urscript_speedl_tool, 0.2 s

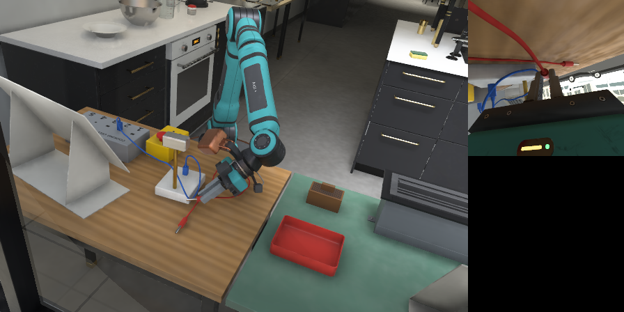R -12 667 853, -73 64 -24, 31 0 -95, 13. Base. Camera 713, 6 52 85, 99 -11 0

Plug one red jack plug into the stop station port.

speedl(in_tool([-0.040, 0.002, -0.039, -0.05, 0.09, -0.05]), a=5)
rq_move(255)
set_base([0.000, 0.000, 0.00])
